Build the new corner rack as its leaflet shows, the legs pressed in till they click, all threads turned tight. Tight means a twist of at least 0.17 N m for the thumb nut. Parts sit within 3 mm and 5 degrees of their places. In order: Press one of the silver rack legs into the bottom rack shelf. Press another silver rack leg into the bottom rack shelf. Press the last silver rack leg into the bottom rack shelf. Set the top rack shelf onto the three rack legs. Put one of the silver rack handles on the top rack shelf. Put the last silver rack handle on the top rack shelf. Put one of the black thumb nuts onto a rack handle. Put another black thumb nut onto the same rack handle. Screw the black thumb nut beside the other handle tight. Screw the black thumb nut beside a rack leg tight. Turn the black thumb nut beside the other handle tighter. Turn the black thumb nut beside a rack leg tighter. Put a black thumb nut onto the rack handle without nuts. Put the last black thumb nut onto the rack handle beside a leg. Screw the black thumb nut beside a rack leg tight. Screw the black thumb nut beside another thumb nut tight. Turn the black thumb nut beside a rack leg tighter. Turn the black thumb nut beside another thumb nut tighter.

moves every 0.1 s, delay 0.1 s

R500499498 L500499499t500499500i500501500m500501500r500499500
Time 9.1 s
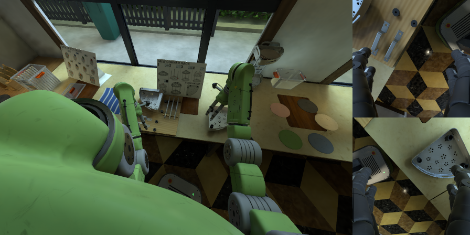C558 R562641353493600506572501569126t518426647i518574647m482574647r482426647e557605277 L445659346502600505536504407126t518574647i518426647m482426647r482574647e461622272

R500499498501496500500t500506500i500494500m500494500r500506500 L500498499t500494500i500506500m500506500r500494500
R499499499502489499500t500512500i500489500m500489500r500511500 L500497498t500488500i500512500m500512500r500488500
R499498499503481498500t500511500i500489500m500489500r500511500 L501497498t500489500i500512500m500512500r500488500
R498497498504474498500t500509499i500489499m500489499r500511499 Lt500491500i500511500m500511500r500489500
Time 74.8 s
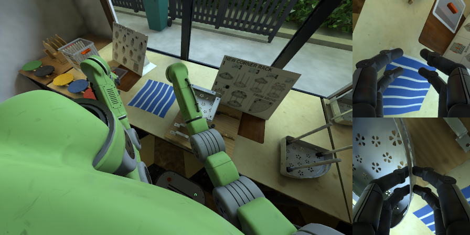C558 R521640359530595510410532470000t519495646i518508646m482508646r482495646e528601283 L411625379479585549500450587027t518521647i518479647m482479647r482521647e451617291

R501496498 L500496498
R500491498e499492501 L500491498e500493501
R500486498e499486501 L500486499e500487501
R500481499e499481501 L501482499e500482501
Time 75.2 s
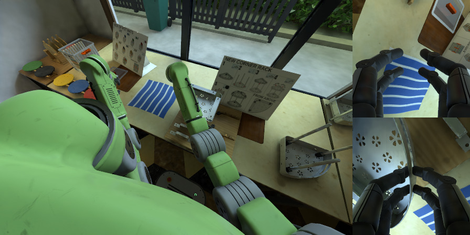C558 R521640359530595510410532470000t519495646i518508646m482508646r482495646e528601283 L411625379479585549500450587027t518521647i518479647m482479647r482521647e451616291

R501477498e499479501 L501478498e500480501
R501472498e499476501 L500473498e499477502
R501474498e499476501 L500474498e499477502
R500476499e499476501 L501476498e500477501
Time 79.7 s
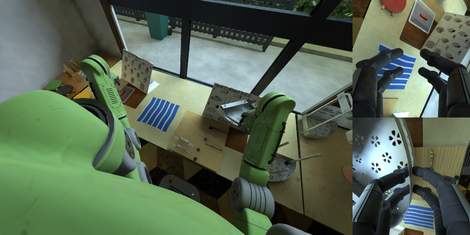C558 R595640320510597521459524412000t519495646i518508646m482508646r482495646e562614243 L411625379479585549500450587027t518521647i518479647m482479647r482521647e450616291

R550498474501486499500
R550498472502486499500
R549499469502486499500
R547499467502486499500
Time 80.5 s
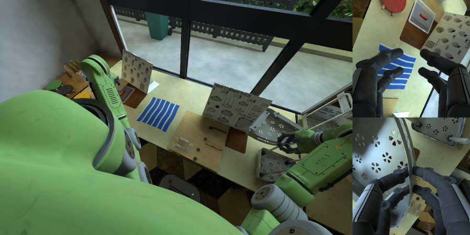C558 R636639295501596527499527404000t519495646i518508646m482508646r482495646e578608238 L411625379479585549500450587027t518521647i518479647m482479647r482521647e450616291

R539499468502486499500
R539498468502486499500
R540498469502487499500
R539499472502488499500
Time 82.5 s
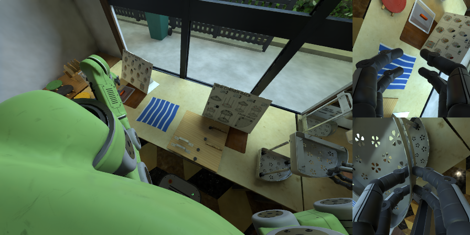C558 R676647266491595529532531410000t519495646i518508646m482508646r482495646e606598232 L411625379479585549500450587027t518521647i518479647m482479647r482521647e450616291

R498510500
R498510500
R499510499
R499510499
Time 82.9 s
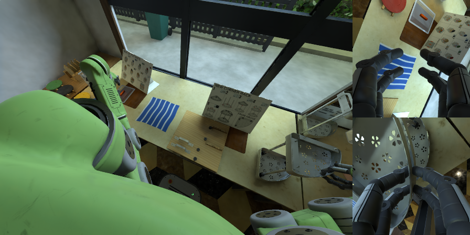C558 R676652267491595529532530410000t519495646i518508646m482508646r482495646e606601232 L411625379479585549500450587027t518521647i518479647m482479647r482521647e450616291

R499509499500500500500t500515492i500477487m500478488r500523486
Rt500499500i500499500m500499500r500501500
Ri500501500m500501500r500499500
Rt500499500i500501500m500502500r500499500
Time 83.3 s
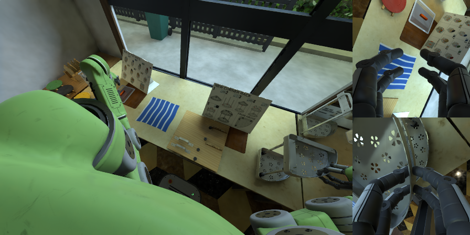C558 R676655267491595529532530410000t519494647i518509646m482509646r482494647e606602233 L411625379479585549500450587027t518521647i518479647m482479647r482521647e450616291

Rt500499499i500502499r500499499
Rt500498499i500502499m500502499r500498499
Rt500490499i500509500m500509500r500490499
Rt500485500i500514500m500517500r500484499
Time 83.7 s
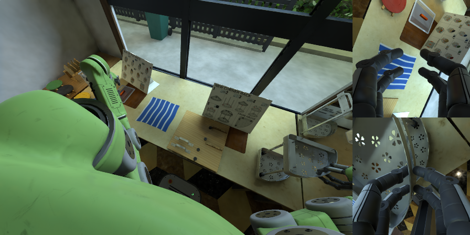C558 R676655267491595529532530410004t519491646i518511646m482511646r482492646e606602232 L411625379479585549500450587027t518521647i518479647m482479647r482521647e450616291

Rt500488501i500511501m500512501r500487501
Ri500505501m500505501r500492501
hold
hold
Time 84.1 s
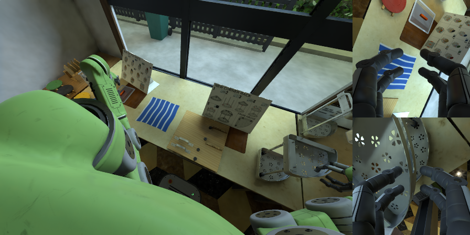C558 R676656267491595529532530410028t519478647i518522647m482522647r482478647e606602232 L411625379479585549500450587027t518521647i518479647m482479647r482521647e450616291

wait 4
R497499500
hold
hold
hold
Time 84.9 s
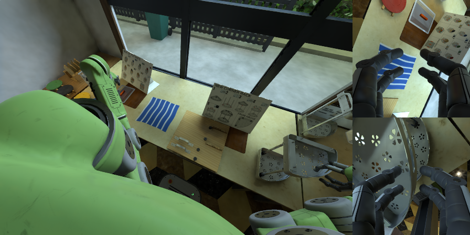C558 R675656267491595529532530410028t519478647i518522647m482522647r482478647e606602233 L411625379479585549500450587027t518521647i518479647m482479647r482521647e450616291

R501488495 L504500500501495496500
R502477492500499499500 L509500500501490491500
R503470491500500497500 L514500499502485487500
R502467492501501495500 L517500500503481484500
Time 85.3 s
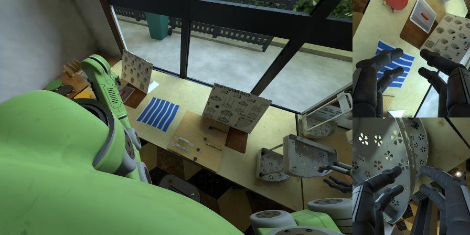C558 R676649265492595529532530410028t519478647i518522647m482522647r482478647e606599231 L414625379482586548487449585027t518521647i518479647m482479647r482521647e450616292

R500462494503502489500 L518501503503479482500
R495460497504504483500t500501500i500499500m500499500r500501500 L518501506503478482500
R480470503506505482500 L516501509502478482500
R465483510507505484500 L515501511501478481500
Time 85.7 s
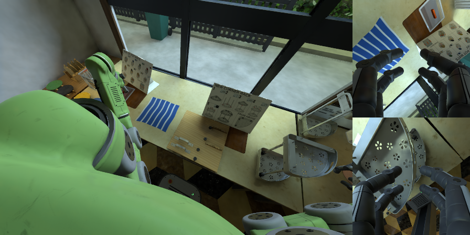C558 R676634263512594533534528410027t519478647i518521647m482522647r482478647e594603229 L422625381488587547448454572027t518521647i518479647m482479647r482521647e450616295

R457493516507505487500 L517502509501478481500
R454498519507505491500 L519501504501477482500
R455500521506505498500 L522500501500477482500
R459501522504504504500 L523500499499478482500
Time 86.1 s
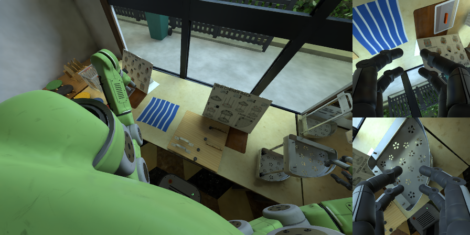C558 R659630270531586541532531410026t519479647i518521647m482521647r482479647e573614227 L432626384497589546417472548027t518521647i518479647m482479647r482521647e452617298

R462502524503504507500 L523500499499478482500
R462501526503504507500 L523500500498477482500
R460501527503504507500 L522500500497477482500
R459501529503504507500 L521500500497478482500
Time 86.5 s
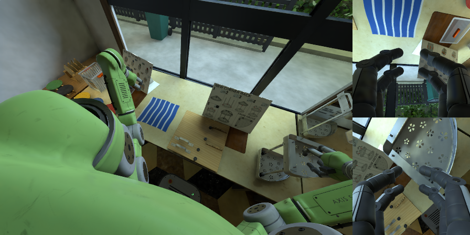C558 R641630281527586542523537410026t519479647i518521647m482521647r482479647e563616227 L441626385505590544401498516027t518521647i518479647m482479647r482521647e453618300

R459500531503504507500 L521501499497478482500
R458500532503504508500 L521501499496477483500
R454501532503504508500 L522500499495477483500
R449502530503504508500 L523500499495477483500
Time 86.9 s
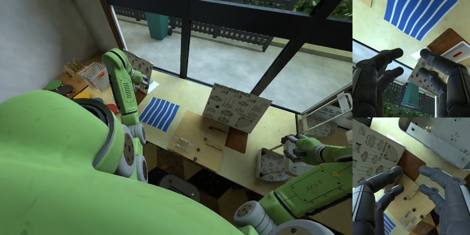C558 R623631295521587544513542410026t519479647i518521647m482521647r482479647e559618227 L451627385513590542404523482027t518521647i518479647m482479647r482521647e455620301

R445504528502503509500 L523501499494477483500
R443505526502503509500 L522500498493478483500
R440507522502503509500 L522500494493478483500
R435509517502503510500 L522500490493478484500e505505495
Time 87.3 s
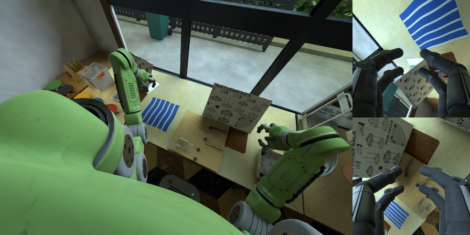C558 R602632307516588546503546411026t519479647i518521647m482521647r482479647e555620227 L461627385521589540423540451027t518521647i518479647m482479647r482521647e456622302

R499501498500499501500 L501499498500500500500
hold
L500499499
hold
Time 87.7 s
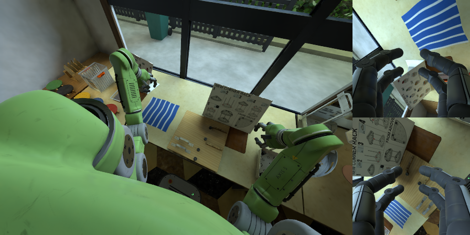C558 R602632307515588546503546411026t519479647i518521647m482521647r482479647e555620227 L461627385521589540423540451027t518521647i518479647m482479647r482521647e456622302

hold
R500499499
hold
hold
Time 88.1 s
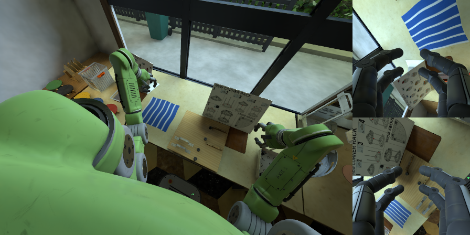C558 R602632307515588545503546411026t519479647i518521647m482521647r482479647e555620227 L461627385521589540423540451027t518521647i518479647m482479647r482521647e456622302

R492501501501500501500 L505499497499495496500
R484502503501501502500 L510500495497490492500
R500500499500500500500 L500499499500500500500
hold
R500499499
hold
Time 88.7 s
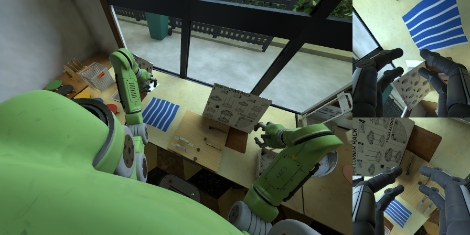C558 R602631307515588546502546411026t519479647i518521647m482521647r482479647e555620227 L461627385522589540424541450027t518521647i518479647m482479647r482521647e456622302

hold
R507499508
R514499518
R519500526
R522500530
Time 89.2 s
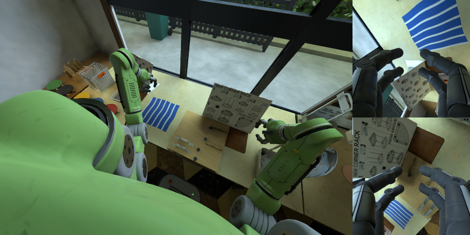C558 R607631314515588545502546411026t519479647i518521647m482521647r482479647e560619234 L461627385522589540424541450027t518521647i518479647m482479647r482521647e457622303

R520499527
R515499519
R507499509
hold
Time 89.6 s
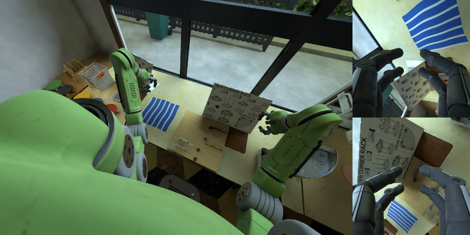C558 R613632323515588545502545411026t519479647i518521647m482521647r482479647e565617241 L461627384521589540424541450027t518521647i518479647m482479647r482521647e456622302

hold
hold
hold
hold
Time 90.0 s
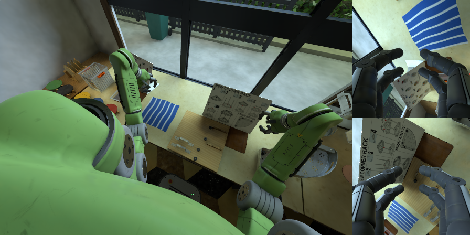C558 R613631323515588546503546411026t519479647i518521647m482521647r482479647e566617242 L461627385522589540424541450027t518521647i518479647m482479647r482521647e456622302

R501501500
R501501499
hold
R500499498
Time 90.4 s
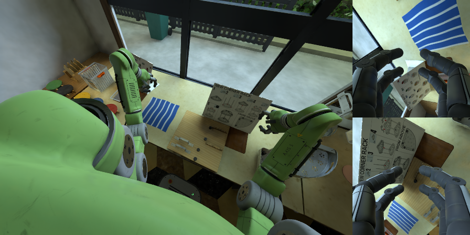C558 R614632323515588546503546411026t519479647i518521647m482521647r482479647e565617241 L461627385521589540424541450027t518521647i518479647m482479647r482521647e456622302

hold
hold
R493499491499501501500 L504500497499496497500
R486499483499502501500e496501495 L508500496497491494500e502499497
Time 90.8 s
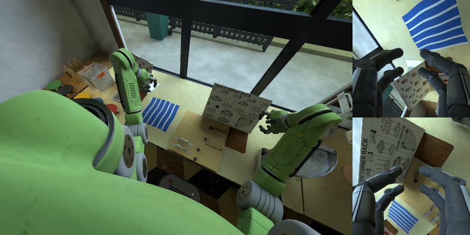C558 R612632322515588545502545411026t519479647i518521647m482521647r482479647e565617240 L462628384522589540426542448027t518521647i518479647m482479647r482521647e456623302

R483499481498502501500e489501487 L510500495496489492500e503500498
R484499482498502502500e490498487 L511499494497489492500e502503499
R488499488498502502500e494497493 L511500494497489492500e502505499
R492499495497502502500 L512500495496489491500e502505500
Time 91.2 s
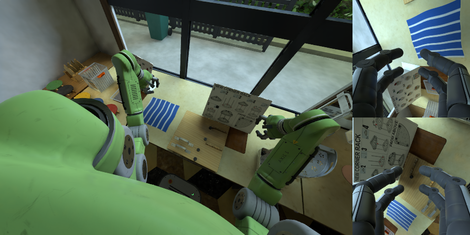C558 R606632316514589543498543410026t519479647i518521647m482521647r482479647e561618236 L466628383526588539441547434027t518521647i518479647m482479647r482521647e458624301

R493500498497502502500 L512500496496489491500e502504499
R492500500498502502500 L511500496496489492500
R490500500498502502500e500500503 L510501495497490493500
R488500501498502502500 L508500495497491494500
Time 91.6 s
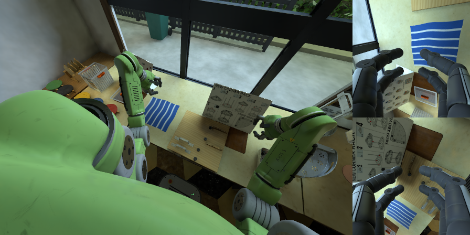C558 R602631315513591539494540408026t519479647i518521647m482521647r482479647e560616236 L471628381530587539459549423027t518521647i518479647m482479647r482521647e458625300

R485501504498502502500 L505499496498495496500
R483502505497502502500
R479503503497502502500
R475504501498502502500
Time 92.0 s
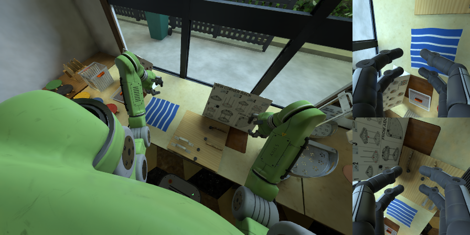C558 R595632318512593535490536407026t519479647i518521647m482521647r482479647e559615238 L473627381531587539464549420027t518521647i518479647m482479647r482521647e459625300

R470505498498502502500
R467505495498502502500
R466505494498502502500
R466506495498502502500
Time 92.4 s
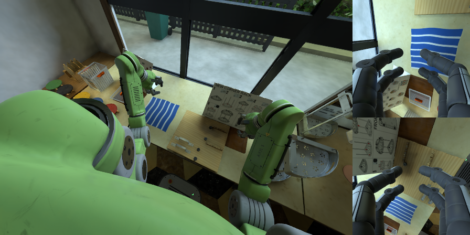C558 R581634316511594532486533407026t519479647i518521647m482521647r482479647e555616234 L473627381531587539464549420027t518521647i518479647m482479647r482521647e459625300

R465508498498502502500
R465509499497502502500
R466509498497502502500
R467509497498502502500
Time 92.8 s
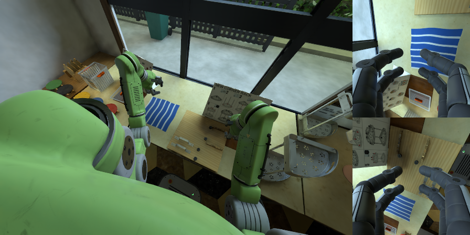C558 R566638316510596527482529406026t519479647i518521647m482521647r482479647e552617233 L473627381531587539464548420027t518521647i518479647m482479647r482521647e459625300

R468509496498502502500
R471508495498502502500
R483505496
R495502497
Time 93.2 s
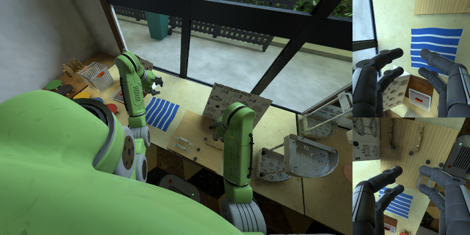C558 R555641315509596525479526406026t519479647i518521647m482521647r482479647e550619232 L473627381531587539464549420027t518521647i518479647m482479647r482521647e459625300

hold
R501500499
R499500499
R489504497499501501500
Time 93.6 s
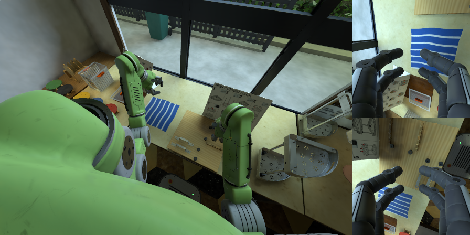C558 R554642315508596525479526406026t519479647i518521647m482521647r482479647e550619232 L473627381531587539464549420027t518521647i518479647m482479647r482521647e459625300

R479509496498502501500
R476512497497502501500
R476513497497503502500
R478515497498503502500
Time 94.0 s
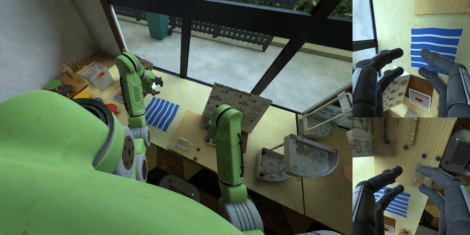C558 R545647314508598521475522406026t519479647i518521647m482521647r482479647e549620233 L473627381531587539464549420027t518521647i518479647m482479647r482521647e459625301

R480516498498502502500
R481516499498502502500
R482517498498502502500
R483518499498502501500
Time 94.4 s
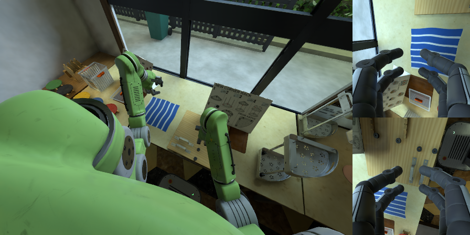C558 R536654313506598517471518406026t519479647i518521647m482521647r482479647e548624234 L473627381531587539464549420027t518521647i518479647m482479647r482521647e459625300

R484519500498502501500
R485520500498502502500
R486521500498502502500
R486522500498502502500
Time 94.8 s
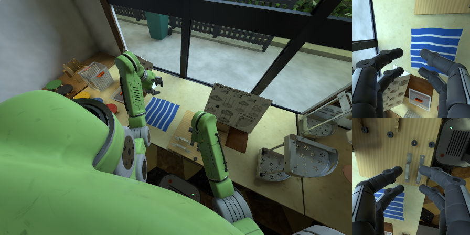C558 R529663314505599513468514406026t519479647i518521647m482521647r482479647e546627236 L473627381531587539464549420027t518521647i518479647m482479647r482521647e459625300

R487522501498502502500
R488523501498503501500
R489525501498503501500
R489526502498502502500
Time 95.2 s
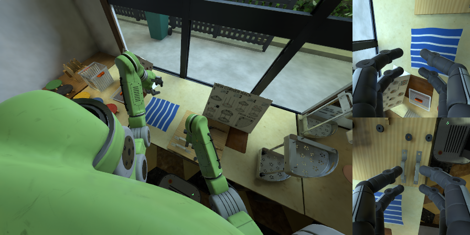C558 R523674315504599509464510407026t519479647i518521647m482521647r482479647e545631238 L473627381531587539464549420027t518521647i518479647m482479647r482521647e459625300

R490526502498502502500
R490526502498502501500
R490526502499502501500e497502505
R490526502499502502500e497502505
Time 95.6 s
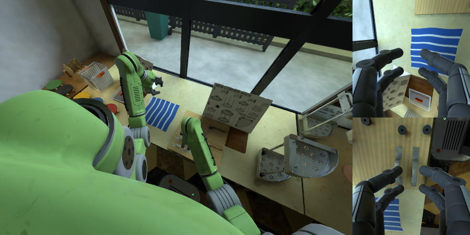C558 R519686316503600505461506408026t519479647i518521647m482521647r482479647e543634241 L473627381531587539464549420027t518521647i518479647m482479647r482521647e459626300

R490526502498503502500
R490526502498503501500
R490525502498502501500
R491524502498502502500
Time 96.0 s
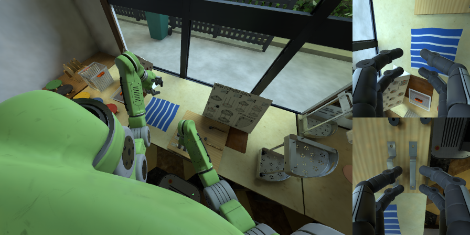C558 R514697318502600501457502410026t519479647i518521647m482521647r482479647e541635245 L473627381531587539464549420027t518521647i518479647m482479647r482521647e459625300

R492520502
R495511500500501501500
hold
hold
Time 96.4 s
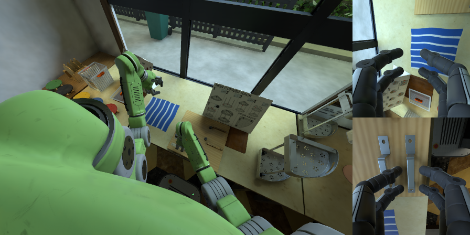C558 R512703318500600500456500410026t519479647i518521647m482521647r482479647e540636246 L473627380531587539464549420027t518521647i518479647m482479647r482521647e459625300

hold
hold
hold
hold
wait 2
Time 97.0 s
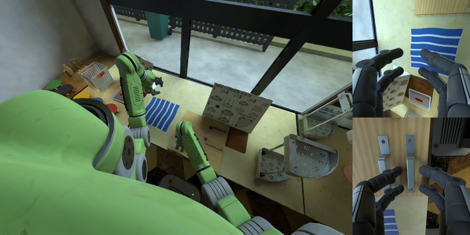C558 R512703318500600500456500410026t519479647i518521647m482521647r482479647e540636246 L473627380531587539464549420027t518521647i518479647m482479647r482521647e459625300

R500506499
R500514500
R500517500
R501516499
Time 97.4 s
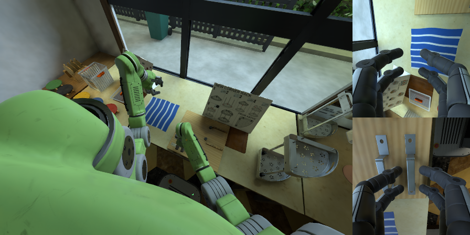C558 R511708318500600500456500410026t519479647i518521647m482521647r482479647e540636247 L473627381531587539464549420027t518521647i518479647m482479647r482521647e459625300

R501514499
R501513499t500503500i500497500m500497500r500503500
R500508499501499500500t500506500i500494500m500494500r500506500
R500503499
